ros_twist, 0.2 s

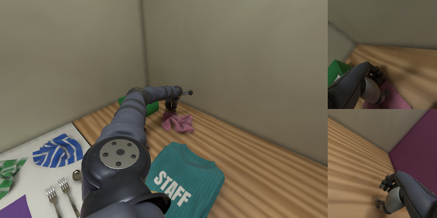R 410 -319 117, 17 -2 -98, 98 -5 17, 30, tips 15 24 124, 21 69 125, 4 70 125, -12 70 122, -27 72 109. L 503 737 27, -1 -7 -100, -22 -97 7, 30, tips 15 -24 124, 21 -69 125, 4 -70 125, -12 -70 122, -28 -72 109. Base. Head 63 35. Camera 90 78 590, 37 73 -58, 89 -45 0

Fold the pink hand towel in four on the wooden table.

right_twist: {linear: {x: 0.000, y: 0.000, z: 0.000}, angular: {x: 0.00, y: 0.00, z: 0.00}}
right_gripper: {position: 0.030}
right_thumb: {thumb_x: 0.000, thumb_y: 0.000, thumb_z: 0.000}
right_index: {index_x: 0.000, index_y: 0.000, index_z: 0.000}
right_middle: {middle_x: 0.000, middle_y: 0.000, middle_z: 0.000}
right_ring: {ring_x: 0.000, ring_y: 0.000, ring_z: 0.000}
right_little: {little_x: 0.000, little_y: 0.000, little_z: 0.000}
left_twist: {linear: {x: 0.001, y: 0.000, z: -0.021}, angular: {x: 0.00, y: 0.00, z: 0.00}}
left_gripper: {position: 0.030}
left_thumb: {thumb_x: 0.000, thumb_y: 0.000, thumb_z: 0.000}
left_index: {index_x: 0.000, index_y: 0.000, index_z: 0.000}
left_middle: {middle_x: 0.000, middle_y: 0.000, middle_z: 0.000}
left_ring: {ring_x: 0.000, ring_y: 0.000, ring_z: 0.000}
left_little: {little_x: 0.000, little_y: 0.000, little_z: 0.000}
cmd_vel: {linear: {x: 0.000, y: 0.000}, angular: {z: 0.00}}
head: {pan: 0.00, tilt: 0.00}
